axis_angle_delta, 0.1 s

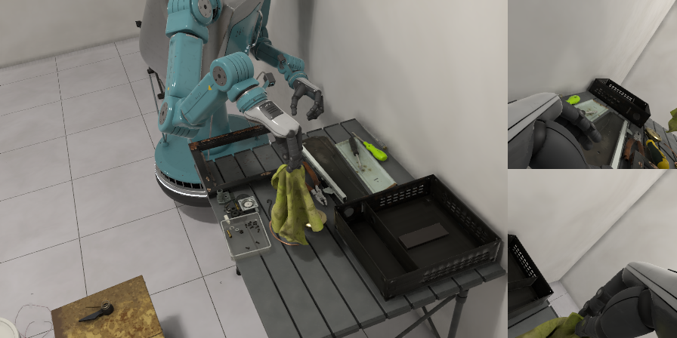R 608 -586 267, 23 -11 -97, 88 -41 25, 0, tips 16 40 126, 22 53 126, 3 49 126. L 440 -126 73, 3 -95 -31, -100 -3 0, 32, tips 15 -23 124, 21 -70 126, 4 -70 125. Camera 947 -1327 906, -39 68 -62, 90 43 -10

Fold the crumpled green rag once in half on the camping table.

right position: 0.0 0.0 0.0; rotation: 0.56 -0.05 -0.83 0.1; gripper: 0.0; thumb: 0.3 3.9 -2.2; index: -0.3 -2.7 -1.4; middle: 0.2 -1.4 -0.8
left position: 0.0 0.0 0.0; thumb: 0.0 0.0 0.0; middle: 0.0 -0.1 0.0
